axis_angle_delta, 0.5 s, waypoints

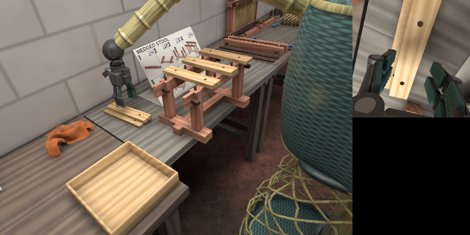R 825 185 895, -1 0 -100, 3 -100 0, 64. Base. Camera 37 747 1438, 54 -61 -59, -79 -60 -10

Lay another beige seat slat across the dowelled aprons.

position: 0.4 0.4 -2.4; rotation: -0.11 -0.56 0.82 0.9; gripper: 7.6
base: 0.0 0.0 0.0
